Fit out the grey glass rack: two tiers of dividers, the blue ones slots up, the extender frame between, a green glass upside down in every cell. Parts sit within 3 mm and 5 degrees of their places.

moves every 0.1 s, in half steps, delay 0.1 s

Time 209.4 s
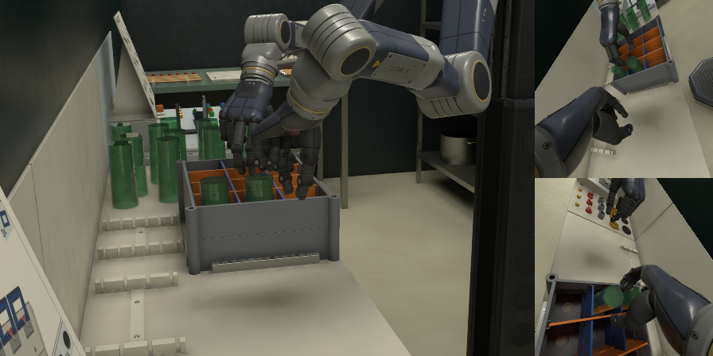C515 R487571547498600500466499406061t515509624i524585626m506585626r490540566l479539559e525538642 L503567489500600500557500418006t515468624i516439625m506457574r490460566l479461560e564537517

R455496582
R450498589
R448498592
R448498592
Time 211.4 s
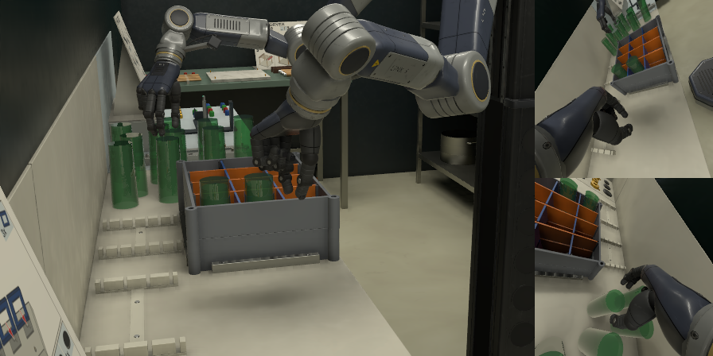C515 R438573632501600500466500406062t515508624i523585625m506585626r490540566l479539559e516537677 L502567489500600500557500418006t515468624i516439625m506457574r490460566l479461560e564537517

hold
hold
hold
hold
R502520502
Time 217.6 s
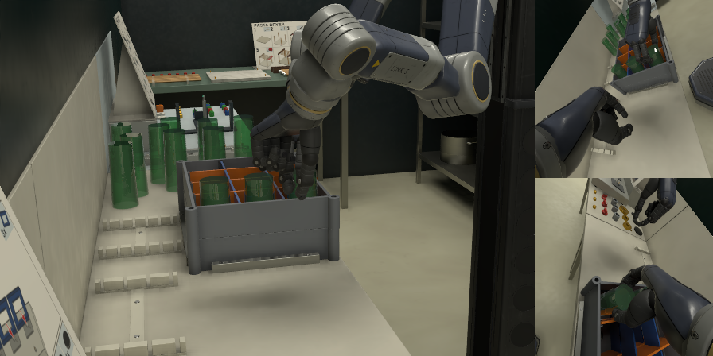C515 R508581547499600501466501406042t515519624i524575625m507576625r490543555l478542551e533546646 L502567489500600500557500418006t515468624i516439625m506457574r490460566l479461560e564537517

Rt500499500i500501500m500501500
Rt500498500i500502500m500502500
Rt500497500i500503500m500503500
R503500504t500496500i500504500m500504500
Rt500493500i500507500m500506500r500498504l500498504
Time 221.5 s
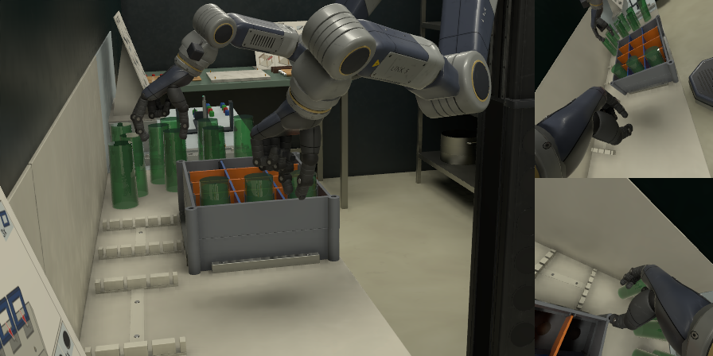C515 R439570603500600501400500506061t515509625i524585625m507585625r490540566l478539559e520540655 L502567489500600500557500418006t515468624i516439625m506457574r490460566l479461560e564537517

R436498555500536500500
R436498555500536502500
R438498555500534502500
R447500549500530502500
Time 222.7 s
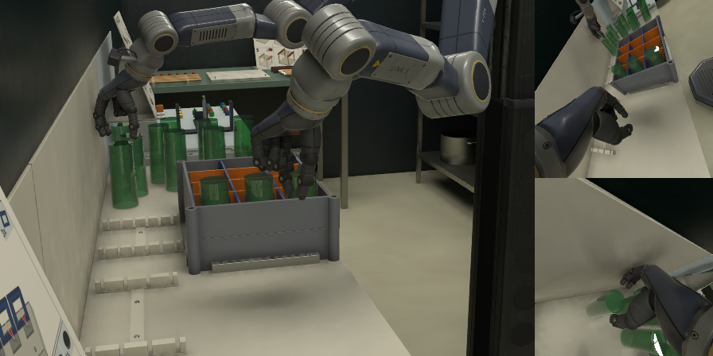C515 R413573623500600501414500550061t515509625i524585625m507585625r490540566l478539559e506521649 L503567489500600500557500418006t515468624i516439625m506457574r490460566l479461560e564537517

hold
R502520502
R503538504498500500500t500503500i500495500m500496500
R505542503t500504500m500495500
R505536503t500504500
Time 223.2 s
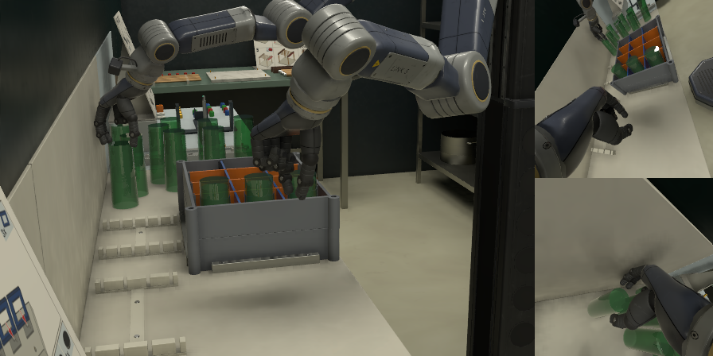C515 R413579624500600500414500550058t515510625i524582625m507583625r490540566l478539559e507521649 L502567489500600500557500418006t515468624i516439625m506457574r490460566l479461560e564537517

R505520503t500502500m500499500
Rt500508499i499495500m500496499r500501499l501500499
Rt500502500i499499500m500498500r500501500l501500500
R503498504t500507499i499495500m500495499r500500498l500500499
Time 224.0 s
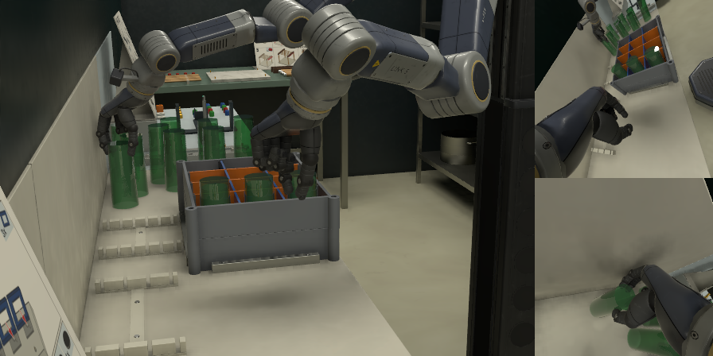C515 R413583623500600500414500550042t515518624i524575625m506575625r490540563l479539556e507520648 L502567489500600500557500418006t515468624i516439625m506457574r490460566l479461560e564537517

Rl501501498
Rr500500497l501501498
Rl500500498
Rr500501497l500500498
hold
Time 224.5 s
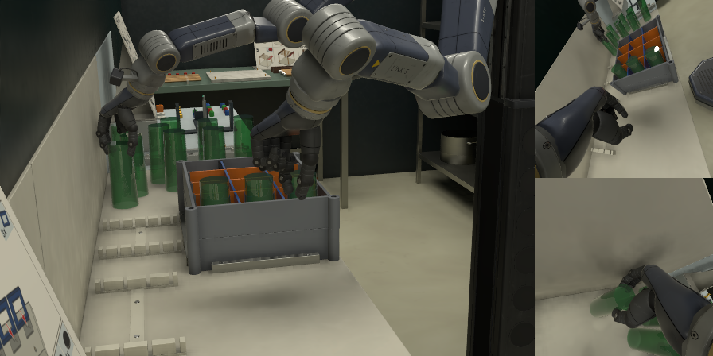C515 R413583624500600500414500550041t515518624i524575625m506575625r490540559l479540553e507520648 L502567489500600500557500418006t515468624i516439625m506457574r490460566l479461560e564537517

hold
R505498503r499501499l500501499
hold
R505498503
Rr500502499l500501499
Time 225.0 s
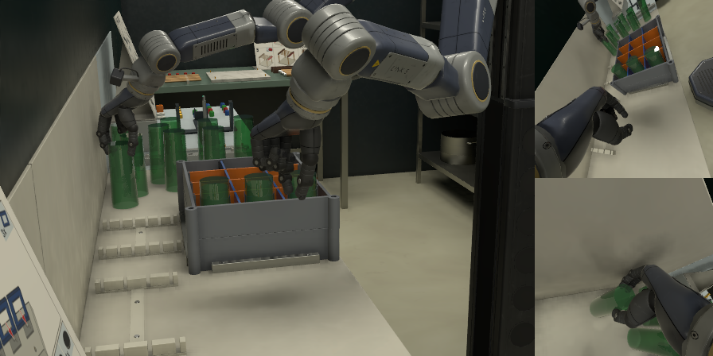C515 R414583623500600500414500550041t515518624i524575625m506575625r490542557l478541551e507521648 L502567489500600500557500418006t515468624i516439625m506457574r490460566l479461560e564537517

hold
hold
R505476503
R506450501
R508422497500498500500
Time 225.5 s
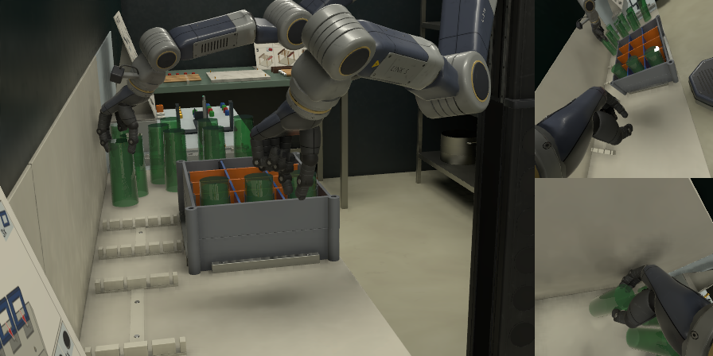C515 R414580623500600500414500550041t516518624i524575625m506575625r490543556l478542551e507521648 L502567489500600500557500418006t515468624i516439625m506457574r490460566l479461560e564537517

R514406490500496500500
R525402478500494500500
R535410464500492500500
R546424450500488500500
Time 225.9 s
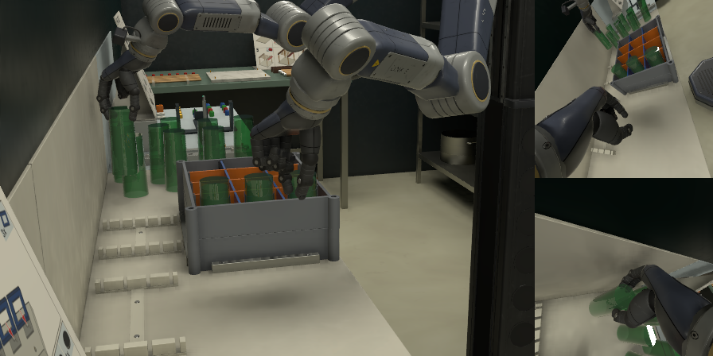C515 R417561619500600500412500547041t516518624i524575625m506575625r490543556l478542551e507523650 L502567489500600500557500418006t515468624i516439625m506457574r490460566l479461560e564537517

R557440438500484498500
R565462428500482498500
R569476424500482500500
R569488424500482500500
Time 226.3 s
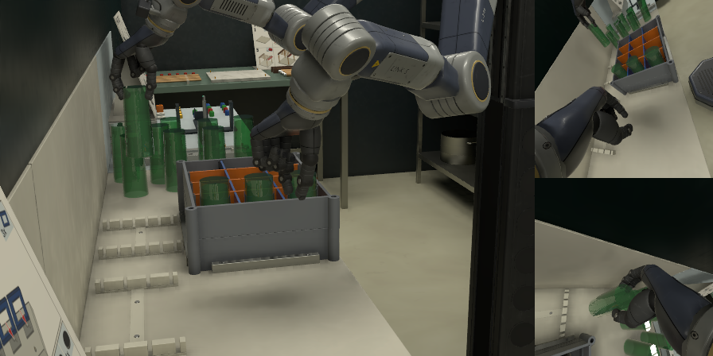C515 R429550605500600500407500537041t516518624i524575625m506575625r490543556l478542550e510525646 L502567489500600500557500418006t515468624i516439625m506457574r490460566l479461560e564537517

R568494422500480500500e516506477
R568498422500480498500e516504475
R569498424500482498500e517504471
R569498424500482500500e519502468
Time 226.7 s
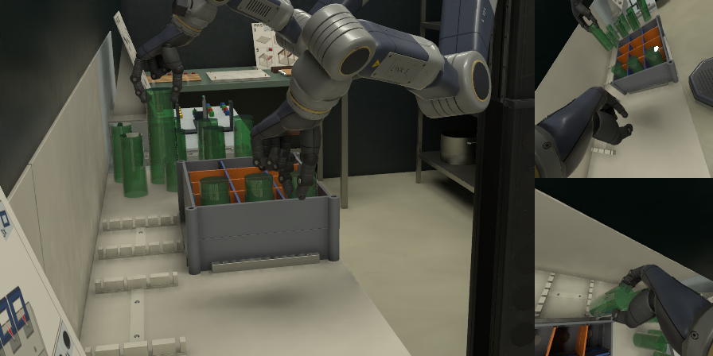C515 R444549587500600500403500523041t516518624i524575625m506575625r490543556l478542550e514527641 L502567489500600500557500418006t515468624i516439625m506457574r490460566l479461560e564537517

R569496424500482500500e519498468
R569496424500482500500
R567498426498482500500
R560498435498484500500
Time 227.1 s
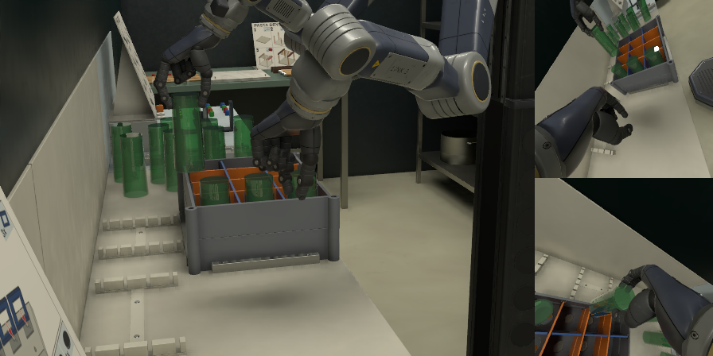C515 R458550570500600501400500509041t516518624i524575625m506575625r490543556l478542550e518528634 L502567489500600500557500418006t515468624i516439625m506457574r490460566l479461560e564537517

R548500447500486498500
R531508467500490500500
R516516485
R508514499
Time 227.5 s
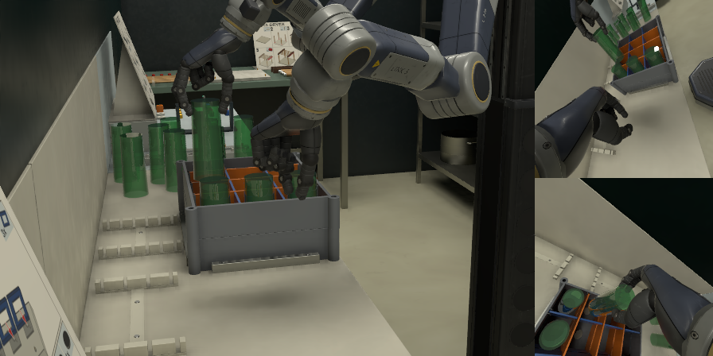C515 R467551559500600500400500500041t516518624i524575625m506575625r490543556l478542550e522527629 L503567489500600500557500418006t515468624i516439625m506457574r490460566l479461560e564537517

hold
hold
hold
R503508504
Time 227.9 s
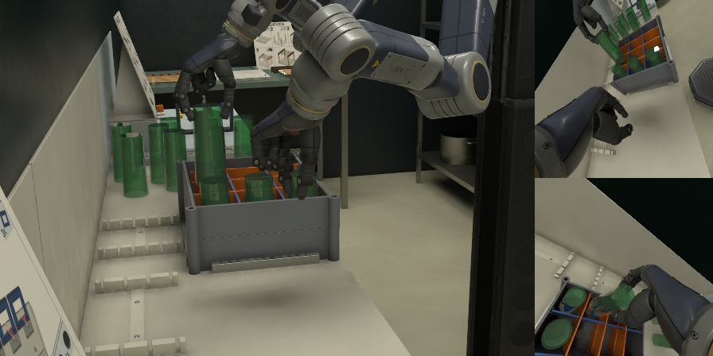C515 R467553559500600500400500501041t516518624i524575625m506575625r490543556l478542550e523528629 L502567489500600500557500418006t515468624i516439625m506457574r490460566l479461560e564537517

R501524506500500502500
R503540506
R505550505
R505556503
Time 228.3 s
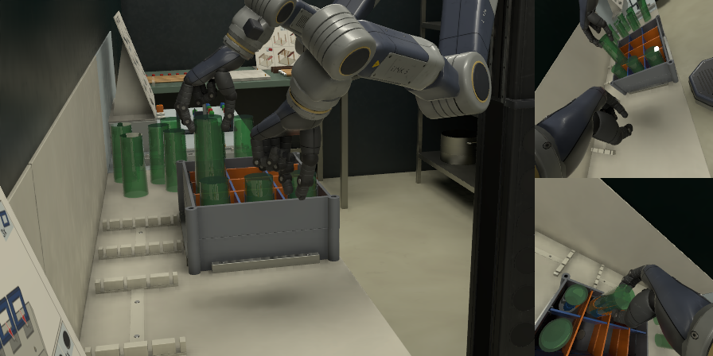C515 R467559560499600501400499500041t516518624i524575625m506575625r490543556l478542550e524530630 L502567489500600500557500418006t515468624i516439625m506457574r490460566l479461560e564537517

R505558503
R502560502
R500560502
R500550502
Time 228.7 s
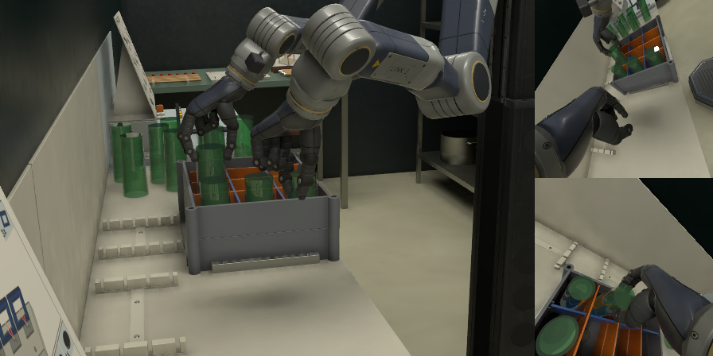C515 R468573560499600501400499501041t516518624i524575625m506575625r490543556l478542550e526534632 L502567489500600500557500418006t515468624i516439625m506457574r490460566l479461560e564537517

R501538504t500520496i498489498m501490497
R501524504
R501514504t500515497i498491499m500493498
R502506502t501505500i500497500m500497500
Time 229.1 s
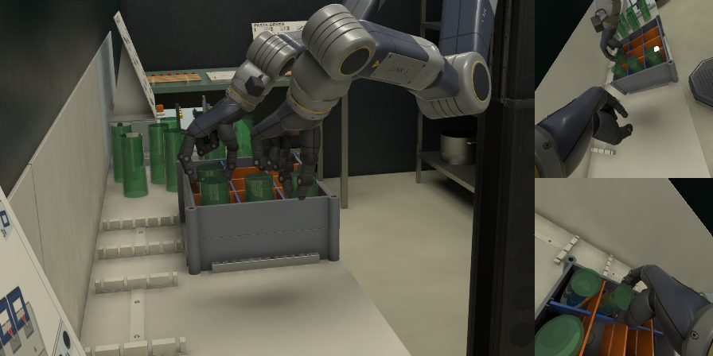C515 R467581560499600501400499501042t515518624i523575625m507575625r490543556l478542550e528535632 L502567489500600500557500418006t515468624i516439625m506457574r490460566l479461560e564537517

Rt501499500i501501500m499501500
R503500504t501498500i501502500m500502500
Rt500498500i500504500m500503500
Rt500496500i500504500m500504500
Rt500494500i500507500m500507500r500498504l500498504
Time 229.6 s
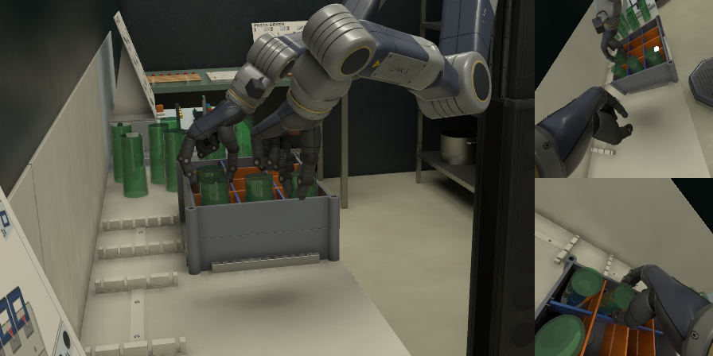C515 R467582560499600500400499500047t516515624i524578626m506577625r490543556l478542550e528535632 L503567489500600500557500418006t515468624i516439625m506457574r490460566l479461560e564537517

Rr500499503l500499503
Rt500497500r500498506l501498505
Rr500499504l501499503
Rr500500504l500500503
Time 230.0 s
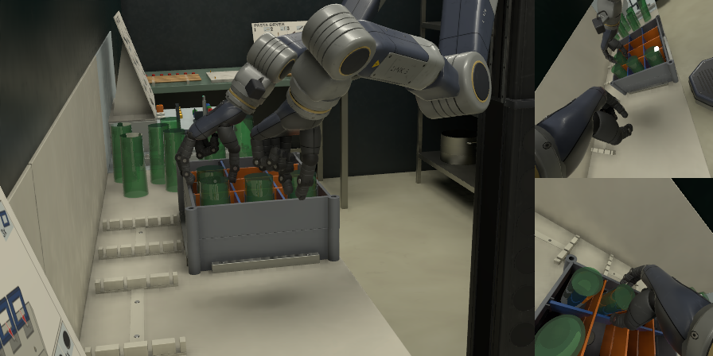C515 R467582560499600500400499501059t515510625i524584626m506584625r490542560l478540554e528535632 L502567489500600500557500418006t515468624i516439625m506457574r490460566l479461560e564537517

Rr500500502l500500503
Rr500500502l500500502
Rr500500502
Rr500500502l501500501
R500494502r500499501
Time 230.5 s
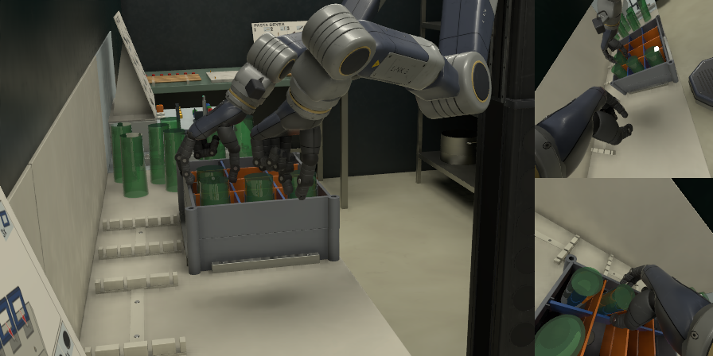C515 R467582560499600500400499501060t515509625i524584626m506584625r490541565l478540558e528535632 L502567489500600500557500418006t515468624i516439625m506457574r490460566l479461560e564537517

R503476504r500499501
R501456506
R494448515500496500500
R484452529500492500500t500499500i500501500m500501500
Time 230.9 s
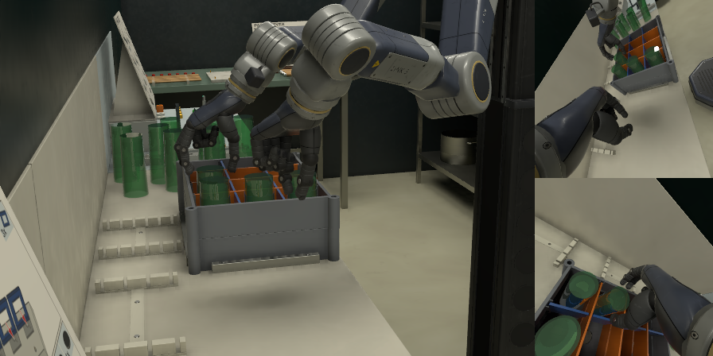C515 R467576560499600500400499500060t515509625i524584626m506584625r490540566l479539559e527535632 L502567489500600500557500418006t515468624i516439625m506457574r490460566l479461560e564537517

R470470554500484500500e481512544
R456488576500478500500m500501500
R448498592500474498500
R445498596500472498500
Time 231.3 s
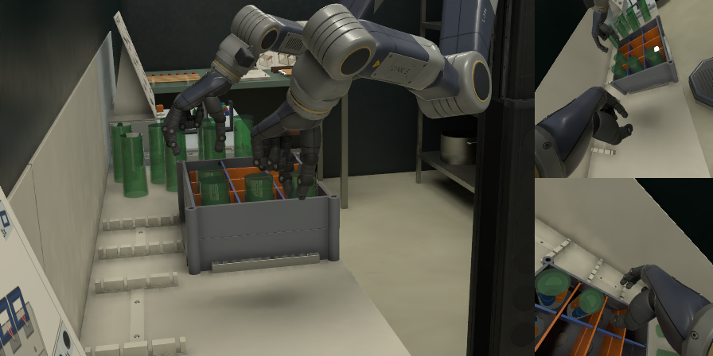C515 R459570573499600500401499487061t515509625i524585626m506585625r490540566l479539559e524538641 L502567489500600500557500418006t515468624i516439625m506457574r490460566l479461560e564537517

R443498597500472500500
R443500597500472500500
R443500597500472500500
R443498597500470500500
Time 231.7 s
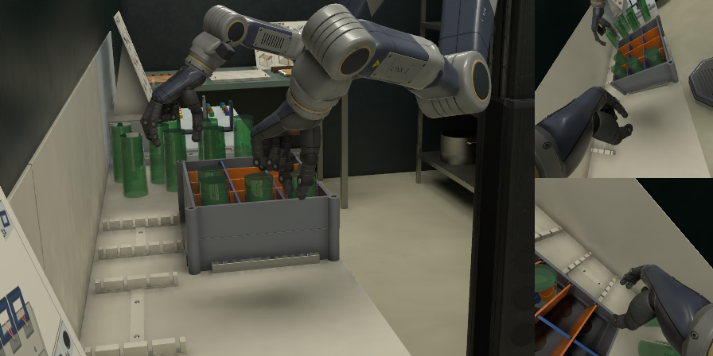C515 R447570593500600500406500466061t515509625i524585626m506585625r490540566l479539559e524543656 L503567489500600500557500418006t515468624i516439625m506457574r490460566l479461560e564537517

R443498597500470500500
R441498599498472500500
R443498599500472500500
R443498597500470500500
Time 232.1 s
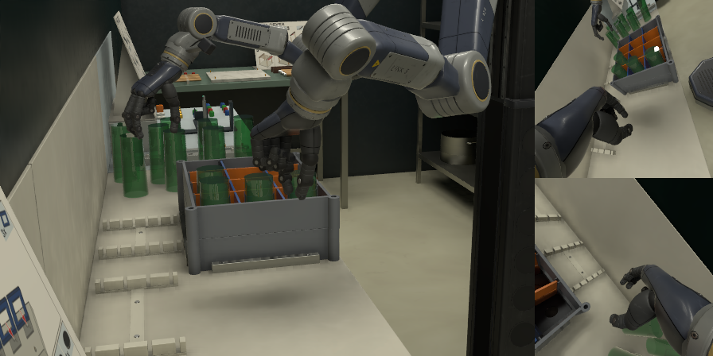C515 R434570614500600500415500447061t515509625i524585626m506585625r490540566l479539559e521542666 L502567489500600500557500418006t515468624i516439625m506457574r490460566l479461560e564537517

R443498597500470500500
R445498596500472500500
R451498585500476500500
R459502572500478502500
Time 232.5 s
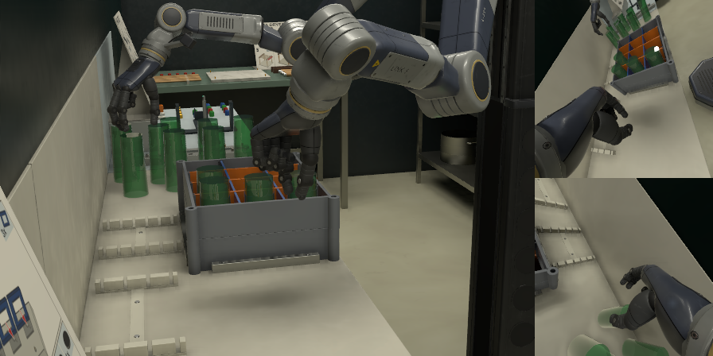C515 R421570635501600500429500430061t515509625i524585626m506585625r490540566l479539559e513534673 L502567489500600500557500418006t515468624i516439625m506457574r490460566l479461560e564537517

R473510547500486502500
R488518526500494502500
R500512510
R503504504500498500500
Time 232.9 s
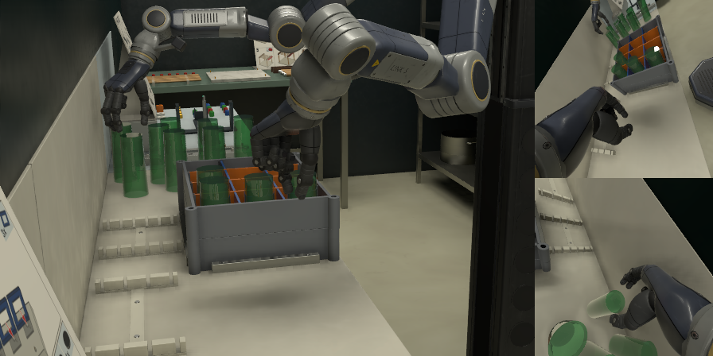C515 R416573643500600500435500424061t515508625i524585626m506585625r490540566l479540559e507526675 L502567489500600500557500418006t515468624i516439625m506457574r490460566l479461560e564537517

hold
hold
hold
hold
R502518502
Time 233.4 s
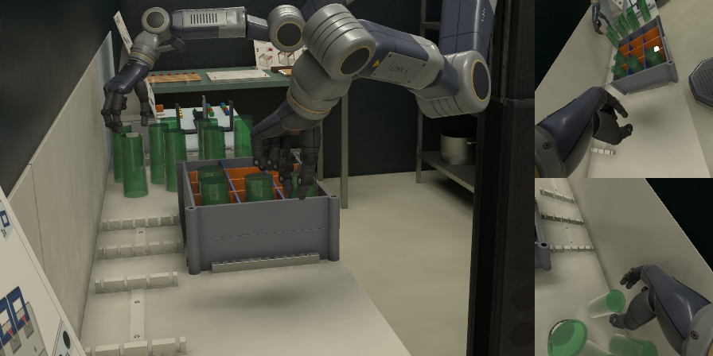C515 R416573643500600500436500423061t515508625i524585626m506585625r490540566l479539559e507526675 L502567489500600500557500418006t515468624i516439625m506457574r490460566l479461560e564537517

R502538502t500504500i500496500m500496500
R504544501t500505500i500495500m500495500
R504536501
R504520501t500504500i499498500
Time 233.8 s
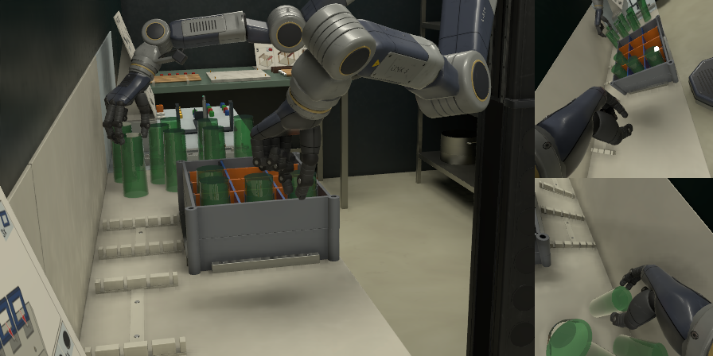C515 R416581643501600500436500423054t516512625i524581626m506581625r490540566l479539559e507526674 L502567489500600500557500418006t515468624i516439625m506457574r490460566l479461560e564537517

R502506502t499501500
Rt500505499i500496499m500497499r500500499
Rt500503500i500496500m500496500r499500500
Rt500499500i500495500m500495500r500500501
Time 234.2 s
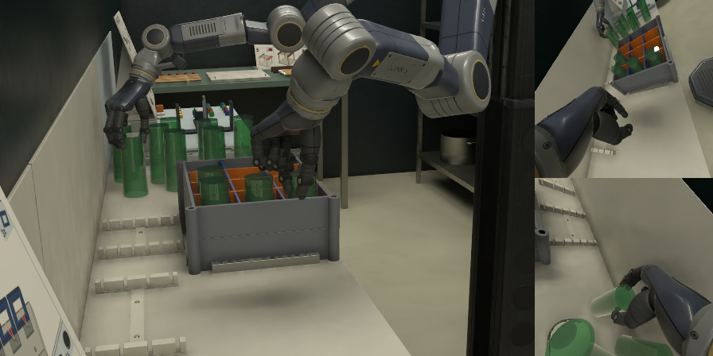C515 R416583643500600500436500423047t515516624i524578625m506578625r490540566l479539559e507526674 L502567489500600500557500418006t515468624i516439625m506457574r490460566l479461560e564537517

Ri500501500m500496500
Rt500501500i501500500m500501500
R504498501t500509499i500497499m500498499r500500498
Rt501517497i499492499m500494498r500500497l500500497
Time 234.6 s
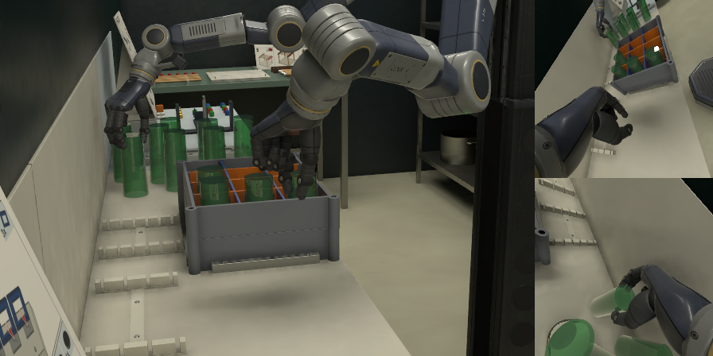C515 R416583643500600500436500423047t515515624i524577625m506576625r490540567l479540559e506526674 L502567489500600500557500418006t515468624i516439625m506457574r490460566l479461560e564537517

Rt501521496i499490499m500490498r500500497
Rr500500497
Ri499489498m500489497r500500497l501501498
Rm500490497r500500497l501501498
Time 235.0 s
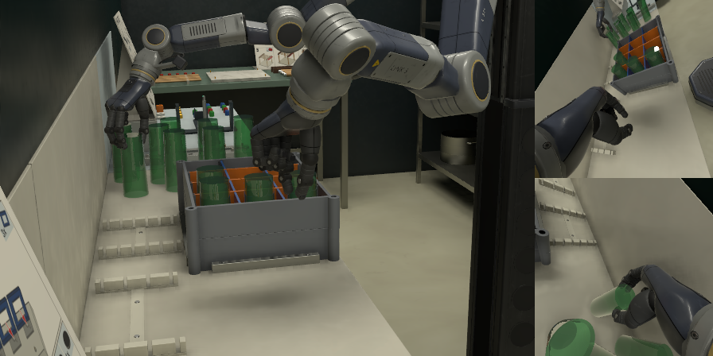C515 R416583643500600500436500423042t515518624i524575625m506575625r490540563l479540556e507526674 L502567489500600500557500418006t515468624i516439625m506457574r490460566l479461560e564537517

Rt502520496r500500497l500501498
R504494501
R504472501r500501497l500500498
R502444502
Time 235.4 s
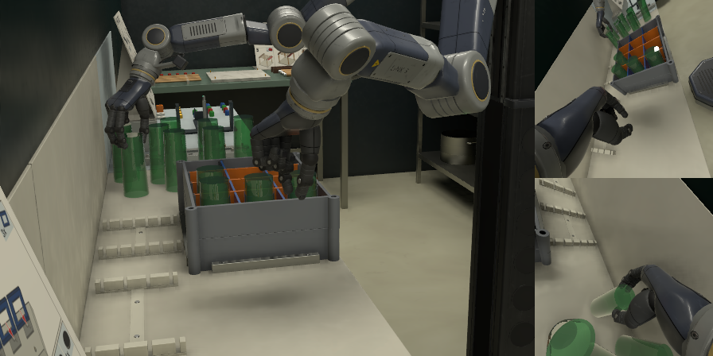C515 R416582643501600500436500423042t515517624i524575625m506575625r490540560l479541554e507526674 L502567489500600500557500418006t515468624i516439625m506457574r490460566l479461560e564537517

R506416499r500501498l500501498e496492515
R511398494e494488515
R519392483r499501499l500501499e493488505
R529396469500500500500e496492501
